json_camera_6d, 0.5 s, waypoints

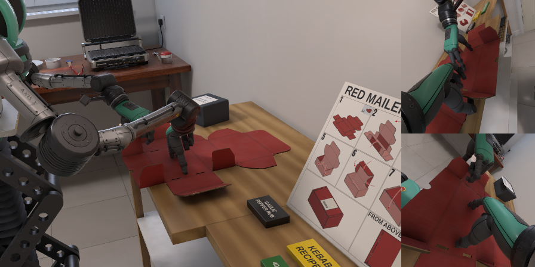R -58 78 1263, 14 91 40, -29 -34 89, 96, tips 16 -8 124, 23 104 125, 6 104 125, -10 40 66, -22 39 59. L -176 35 1356, 21 94 27, -80 1 60, 30, tips 15 -16 107, 16 -78 108, 6 -44 74, -10 -40 66, -22 -39 60. Base. Camera 543, -8 -93 -36
{"right": {"position": [-0.058, 0.078, 1.263], "rotation": [-0.945, 0.243, -0.219, -0.295, -0.344, 0.892], "gripper": 0.096, "thumb": [0.016, -0.008, 0.124], "index": [0.023, 0.104, 0.125], "middle": [0.006, 0.104, 0.125], "ring": [-0.010, 0.040, 0.066], "little": [-0.022, 0.039, 0.059]}, "left": {"position": [-0.176, 0.035, 1.356], "rotation": [-0.563, 0.341, -0.753, -0.800, 0.006, 0.600], "gripper": 0.030, "thumb": [0.015, -0.016, 0.107], "index": [0.016, -0.078, 0.108], "middle": [0.006, -0.044, 0.074], "ring": [-0.010, -0.040, 0.066], "little": [-0.022, -0.039, 0.060]}, "base": [0.000, 0.000, 0.000]}

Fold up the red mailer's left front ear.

{"right": {"position": [-0.059, 0.088, 1.266], "rotation": [-0.947, 0.231, -0.222, -0.292, -0.335, 0.896], "gripper": 0.096, "thumb": [0.020, -0.006, 0.124], "index": [0.024, 0.103, 0.125], "middle": [0.005, 0.110, 0.125], "ring": [-0.010, 0.040, 0.066], "little": [-0.021, 0.039, 0.058]}, "left": {"position": [-0.151, 0.074, 1.309], "rotation": [-0.564, 0.339, -0.753, -0.815, -0.077, 0.575], "gripper": 0.030, "thumb": [0.016, -0.016, 0.107], "index": [0.016, -0.078, 0.109], "middle": [0.006, -0.044, 0.075], "ring": [-0.010, -0.040, 0.067], "little": [-0.021, -0.039, 0.060]}, "base": [0.000, 0.000, 0.000]}
